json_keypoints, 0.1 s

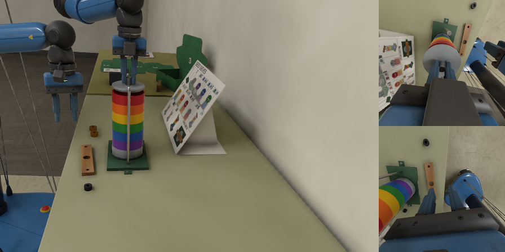R 470 -132 163, 5 -5 -100, -71 -70 0, 34. L 591 8 264, 0 0 -100, -86 -51 0, 18. Base. Camera 1046 -815 513, -27 88 -38, 94 33 9
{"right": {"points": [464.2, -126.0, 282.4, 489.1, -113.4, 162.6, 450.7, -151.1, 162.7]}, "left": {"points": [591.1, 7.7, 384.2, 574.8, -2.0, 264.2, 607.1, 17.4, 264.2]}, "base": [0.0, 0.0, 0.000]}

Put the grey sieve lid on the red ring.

{"right": {"points": [464.2, -125.8, 282.3, 489.1, -113.3, 162.6, 450.7, -151.0, 162.7]}, "left": {"points": [590.4, 8.3, 375.7, 581.5, 3.1, 255.8, 598.7, 13.4, 255.7]}, "base": [0.0, -0.1, 0.000]}
